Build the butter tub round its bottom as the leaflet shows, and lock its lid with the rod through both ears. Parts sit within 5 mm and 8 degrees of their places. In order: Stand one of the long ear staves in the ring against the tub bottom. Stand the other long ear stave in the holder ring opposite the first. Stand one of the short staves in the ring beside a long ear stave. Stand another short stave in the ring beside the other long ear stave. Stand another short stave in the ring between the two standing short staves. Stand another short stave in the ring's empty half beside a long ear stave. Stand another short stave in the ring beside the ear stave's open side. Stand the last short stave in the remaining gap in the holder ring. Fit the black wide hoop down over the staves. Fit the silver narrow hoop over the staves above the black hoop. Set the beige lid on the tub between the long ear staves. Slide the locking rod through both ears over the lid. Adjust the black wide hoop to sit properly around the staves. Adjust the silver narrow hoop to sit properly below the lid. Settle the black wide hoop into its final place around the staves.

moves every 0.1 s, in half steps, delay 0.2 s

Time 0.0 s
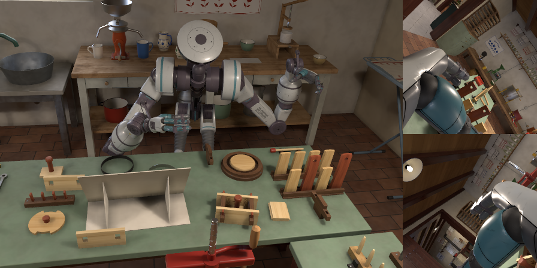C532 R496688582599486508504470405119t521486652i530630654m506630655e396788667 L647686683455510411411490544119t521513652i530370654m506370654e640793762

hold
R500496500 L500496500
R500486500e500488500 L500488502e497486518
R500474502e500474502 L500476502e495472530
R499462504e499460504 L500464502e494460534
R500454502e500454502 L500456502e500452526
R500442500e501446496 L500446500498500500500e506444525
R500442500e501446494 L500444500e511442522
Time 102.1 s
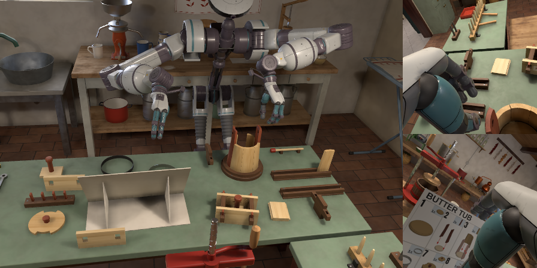C532 R469696567495591459502459409119t521486652i530630654m506630654e394694692 L593703618482598489438497578029t521467653i534417654m509417654e684625698

L609526478505520493500e553530568
L609534482505520493500t501501500i500499500m500499500e548530565
L609534482503520492500e542530562
L607534482501520492500t500502500i500499500m500499500e535526557
L606536484503520492500e531528552
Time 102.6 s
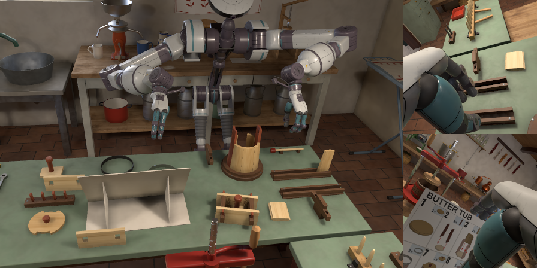C532 R469696567495591459502459409119t521486652i530630654m506630654e394693692 L624711613487599498455496589032t521468653i534416654m509416654e700633718

L606534484503522492500i500499500m500499500e526524547
L608536484504522490500e523520543
L608536486502520490500i500499500m500499500e521522542
L608536488501520492500e519522540
L599532491501518492500t500501500i500499500e515522531
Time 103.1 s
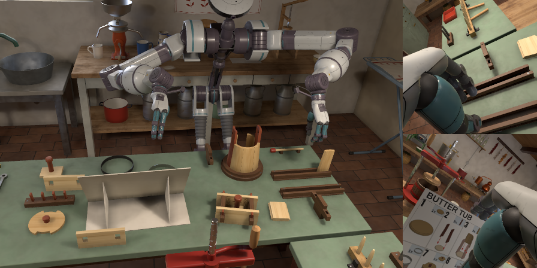C532 R469697567495591460502460409119t521486652i530630654m506630654e394694692 L651721609494600504472495596034t521469653i534415654m509415655e706639729

L589528493501514494500e512514526
L560520494499508496500
L529508497
L506504499
hold
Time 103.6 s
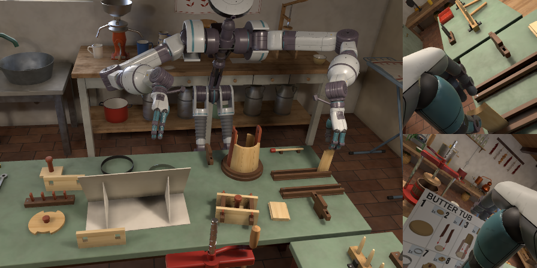C532 R469696567495591459502460409119t521486652i530630654m506630654e394694692 L669726608499600504482495598035t521470653i534414654m509414655e708642735

hold
hold
hold
L500512500t500498500i500502500m500502500
L500526500t501496500i499502500m500503499
L500538500t500500501i500501500m500501500
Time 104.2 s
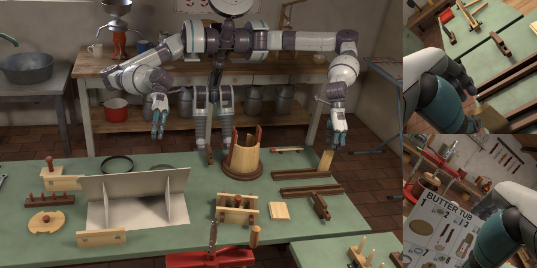C532 R469696567495591460502460409119t521486652i530630654m506630654e394694692 L669727608499600504482496598035t521470653i534414654m509414655e709643735

L500540498t500497500i500503500m500503500
L500540500t500497500i500502500m500502500
L500534500500498500500t501490498i499505499m500505499
L500522500t500498500i500501500m500502500
Lt500497500i500504500m500504500
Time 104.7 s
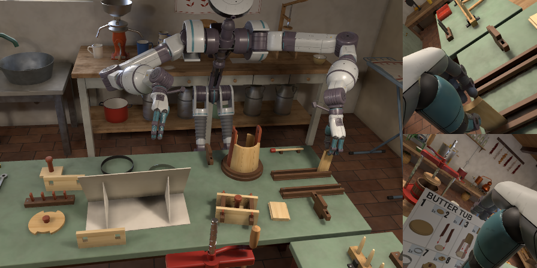C532 R469697567495591460502460409119t521486652i530630654m506630654e394694692 L669737608499600504482496598026t522464653i533418654m509418654e708647733

Lm500504501
Lt500498500i500504500m500504500
Lt500497500i500504500m500505500
Li500504500m500505500
Lt499497500i500504500m500505500
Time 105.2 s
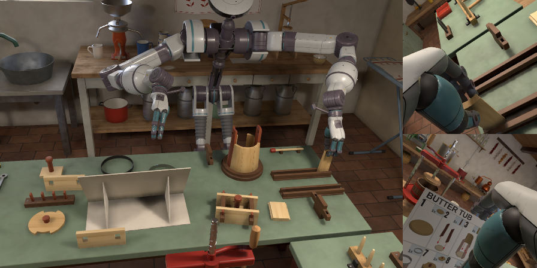C532 R469697567495591460502460409119t521486652i530630654m506630654e394694692 L669738608499600504481496598017t522461653i533423654m509424654e708647733

Lt499497500i500504500m500505500
Lt499500500i500504500m500502500
Lt500502500i500504500m500500499
Lt501495499i500501500m500503499
Lt502485496i499504498m499507497
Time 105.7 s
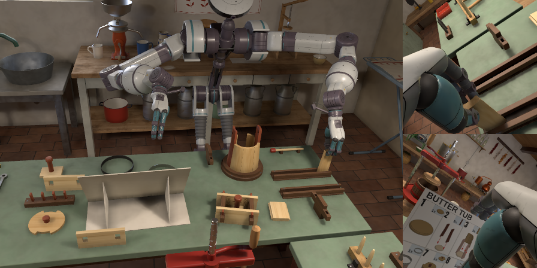C532 R469697567495591460502460409119t521486652i530630654m506630654e394694692 L669738608499600504481496598011t521460653i534428655m509429655e708647733

Lt502476493i498507497m499511496
Lt502477492i498510496m499511495
Li498511496m499511495
Lm499512495
hold
hold
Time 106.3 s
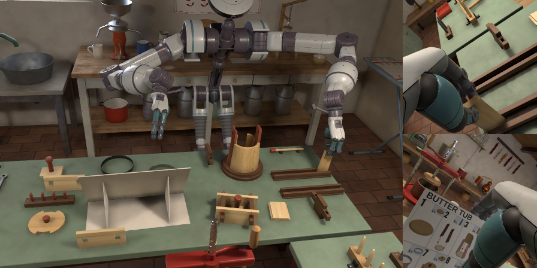C532 R469697567495591460502460409119t521486652i530630654m506630654e394694692 L669738608499600504481496598008t522457653i533428654m509430655e708647733

L500476500e501486506
L495454503e501480508
L471446513e502478513
L442462528
L418472539
L407476545
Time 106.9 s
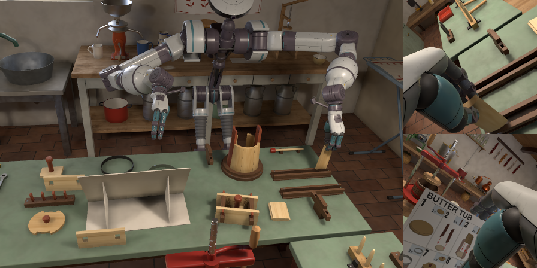C532 R469697567495591460502460409119t521486652i530630654m506630654e394694692 L666730609499600504481496598007t522457653i533428654m509430655e708644734

L402480548e497486495
L402482550e492482486
L400480548e491480480
L400484550e488484476
L400482548e489484472
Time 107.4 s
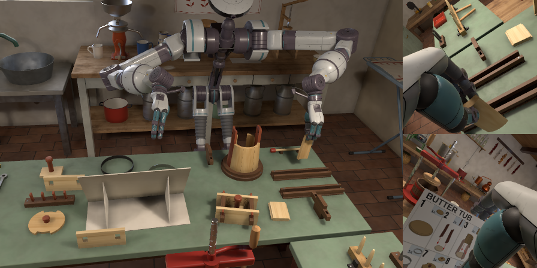C532 R469697567495591460502460409119t521486652i530630654m506630654e394694692 L640724622499600504481496598007t522457653i533428654m509430655e708641733

L401480546e484482465
L401484546e477476455
L399484545
L397484541
L396488539e459478430
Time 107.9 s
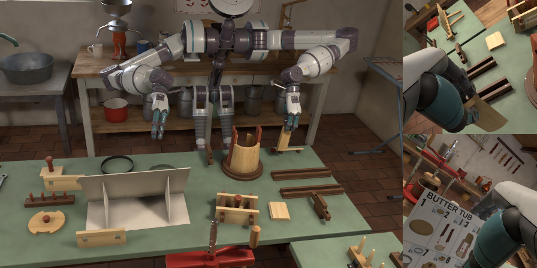C532 R469697567494591460502460409119t521486652i530630654m506630654e394694692 L618720633499600503481496598007t522457653i533428654m509430655e704637726

L393490534e449472420
L392496528t500479492e440474412
L391502520e427478404
L391508509e422484401
L391516495502500502500e412492401
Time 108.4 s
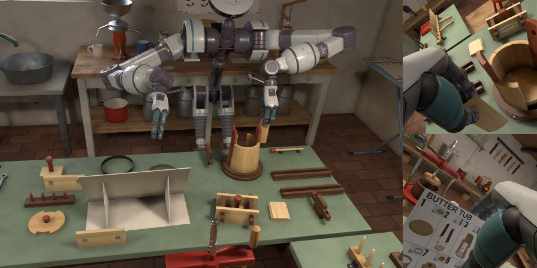C532 R469697567494591460502460408119t521486652i530630654m506630654e394694692 L592718641500600504481496598007t522457653i533428654m509430655e693631708

L397528484e411506405
L416530471e422514421
L439528467e441514443
L467520478
hold
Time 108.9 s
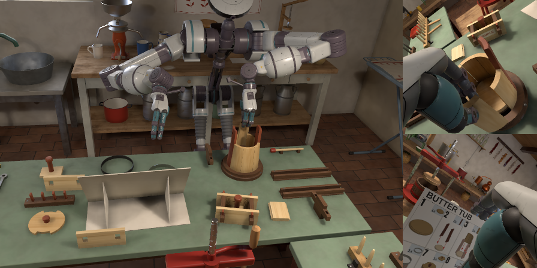C532 R469697567494591460502460408119t521486652i530630654m506630654e394694692 L567723638499600505481495598007t521457653i533428654m509430655e672630684

hold
hold
hold
L500502498500502500500
L501506494500504498500
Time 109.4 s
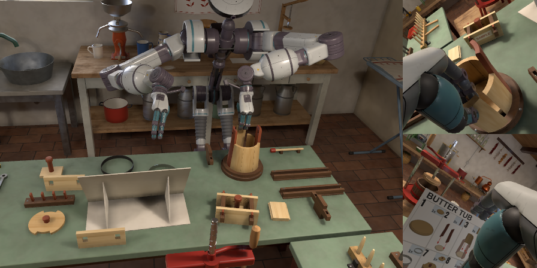C532 R469696567494591460502460409119t521486652i530630654m506630654e394694692 L565725637499600504481495598007t521457653i533428654m509430655e668631680

L501508492498504498500
L501508492498504498500
L501508492498504500500
L501508492498504500500
L501510492498504498500
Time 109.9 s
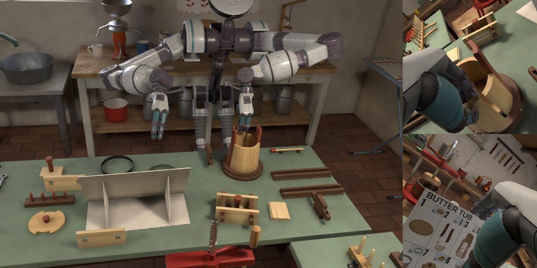C532 R469697567495591460502460409119t521486652i530630654m506630654e394694692 L565726635500600504484496599007t521457653i533428654m509430655e668632680

L501510492498504498500
L499510492498504498500
L499508492498506500500
L501508492
L504506490
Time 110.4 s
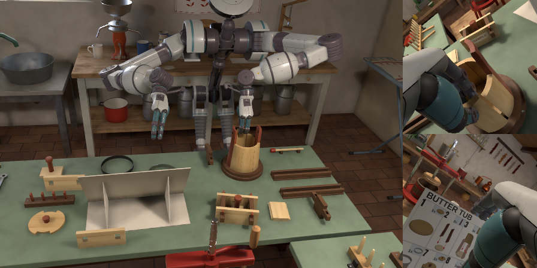C532 R469697567495591460502460409119t521486652i530630654m506630654e394694692 L565729633502600502487498599007t521457653i533428654m509430655e668634679

L502504488
L502504488
L501506492
L500510498
L500510500e496500497
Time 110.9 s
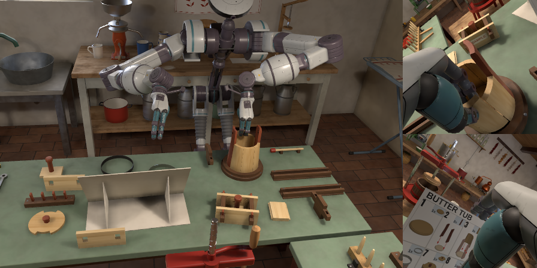C532 R469697567495591460502460409119t521486652i530630654m506630654e394694692 L566730630502600502489498599007t521457653i533428654m509430655e668635679

L500512502
L500510502
L499514506
L499512504
L499512504
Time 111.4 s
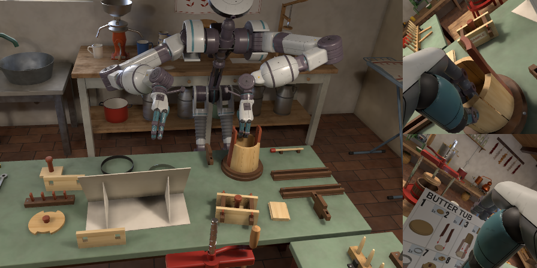C532 R469697567495591460502460409119t521486652i530630654m506630654e394694692 L566733631502600502489498599007t521457653i533428654m509430655e668636679

L500512502
L500512500
L500500500
hold
hold
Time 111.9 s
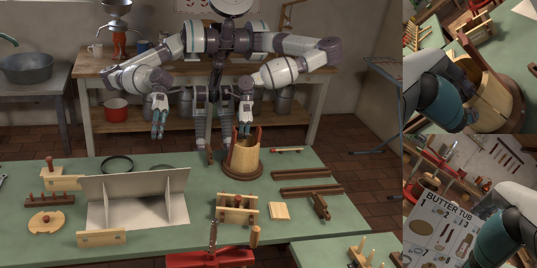C532 R469696567495591460502460409119t521486652i530630654m506630654e394694692 L565735631502600502489498599007t521457652i533428654m509430655e668638678

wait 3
Lt500483495i499508497m499510495
Lt500494498i500503499m499504498
Lt500501500i500499500m500499500
hold
Li500499500m500499500
Lt500501500i500499500m500499500
Lt500502500i500497500m500497500
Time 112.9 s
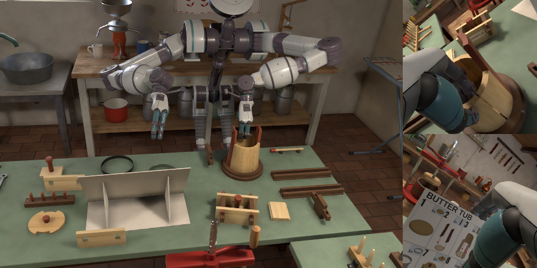C532 R469697567495591460502460409119t521486652i530630654m506630654e394694692 L565735631502600502489498599011t521459653i533426654m509428655e668638678

Lt500507500i500493500m500492500
Lt500508500i500492500m500490499
Lt500505500i500495500m500493499
Lt500501500
hold
R496500499502500498500 L500498500
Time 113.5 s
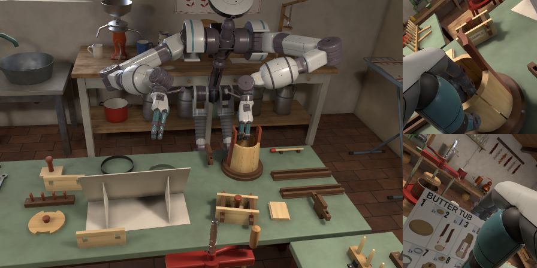C532 R469697567495591460502460409119t521486652i530630654m506630654e394694692 L565735631502600502489498599027t521466653i533419654m509419654e668638678

R467504500510494490500 L500478500
R433506502520488477500 L500452500
R399502507530482467500e458462556 L499424496500500502500e509454520
R386496511535480461500e467470547 L495408493499498506500e512446524
R383486510538480458500e479474529 L486402477500498510500e508450522
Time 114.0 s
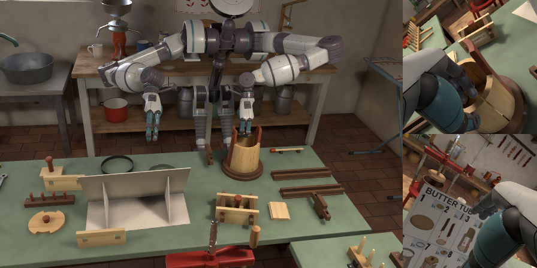C532 R459698568508595471504471404119t521486652i530630654m506630654e389689698 L566727631501600502489498599027t521466653i533419654m509418654e669633680

R383482508540480458500 L476408463500498512500e502462513
R396484504534482465500 L459424446500498514500e483478493
R412492503527484474500 L439442441497498516500e466488476
R445500503517490485500 L422460438497498516500e450496463
L413470440497498516500e440502457
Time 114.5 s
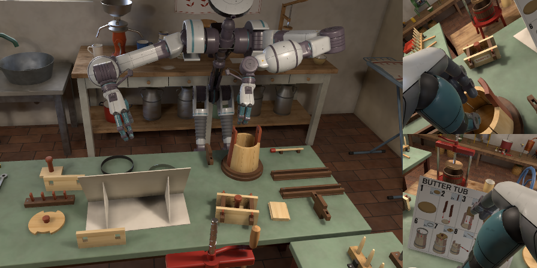C532 R436694571538593501514495401119t521486652i530630654m506630654e386685701 L559707623492600501487498599027t521466653i533419654m509418654e669625683

R496500501 L408480445497498516500e437508454
L409484450495498515500e437512456
L407488451495498515500e435518456
L405490451495498515500e434522458
L405498451497498516500e434524460
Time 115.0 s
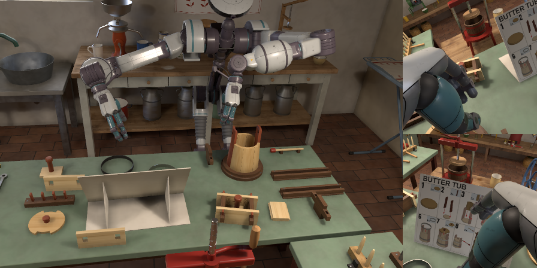C532 R431693572542591506517499401119t521486652i530630654m506630654e388685699 L534699607478598498486498599027t521466653i533419654m509418654e651626670

L403486449495498517500e433516466
R500500500 L405490451495498515500e431524466
L407490451495498515500e429526467
L407490449495498515500e430522472
L408486445495498515500e427518475
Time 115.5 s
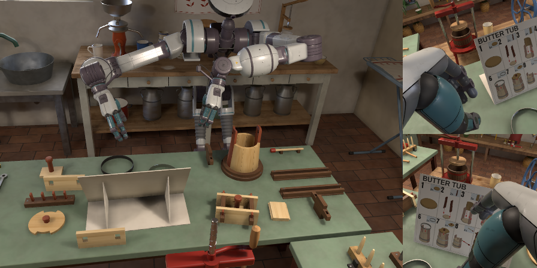C532 R431694572542591507517499401119t521486652i530630654m506630654e388685699 L512698596467594497485498599027t521466653i533419654m509418654e636630663

L419488449496498511500
L435488456
L460492471
hold
hold
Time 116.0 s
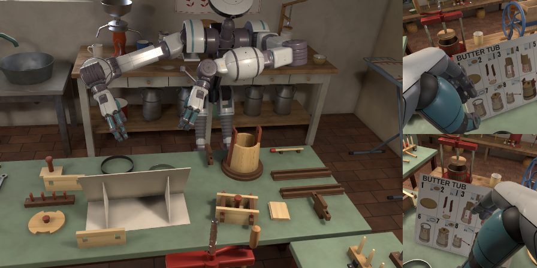C532 R431694572542591507517500401119t521486652i530630654m506630654e388685699 L491694583459591495484499599027t521466653i533419654m509418654e618635656

hold
hold
hold
hold
R498502500 L498502500
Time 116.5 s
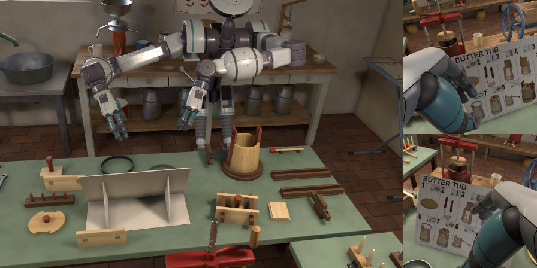C532 R431694572542591507517499401119t521486652i530630654m506630654e388685699 L491694583459591494484499599027t521466653i533419654m509418654e616635656

R498500500
R498500500
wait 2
Lt500500501i500499501m500501500
Lt500508502i499489503m499508495
Lt500525503i497473503m498521477
Lt500537501i493461500m498526457
